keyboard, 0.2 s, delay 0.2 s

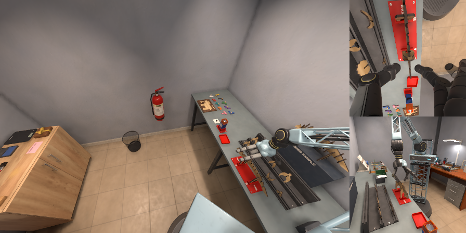R 571 788 388, -10 99 11, -99 -9 -7, 36, tips 0 -31 175, 30 125 157, 0 28 178, -30 124 157. Base. Camera 979, 0 71 70, 100 0 0

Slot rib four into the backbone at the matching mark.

> d26 f1 w31 k1 e12 j1
